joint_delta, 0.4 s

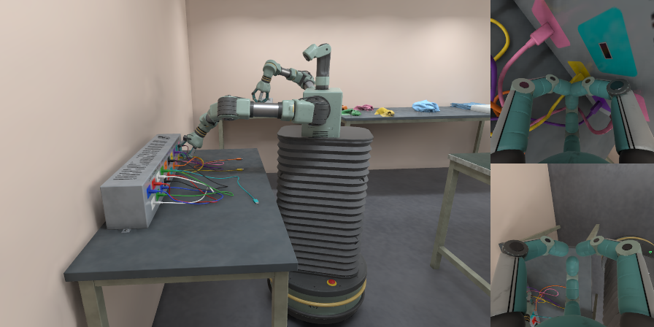R joints 143 72 -116 119 -124 116 24, 422 -413 268, 36 -13 -93, -87 31 -38, 13, tips 0 -14 132, 12 7 132, -13 8 133. L joints 96 20 -113 79 -141 74 66, 702 146 49, 58 15 -80, 77 20 60, 0, tips 0 4 131, 7 -4 132, -7 -5 132. Torso joints 278. Base. Camera 11 1543 487, 24 -92 -30, -97 -24 -2

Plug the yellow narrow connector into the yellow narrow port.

R495495500495501495502499t500500500i500500500m500500500 L490492501463497482488517t500484485i476514476m524514476 B500500500
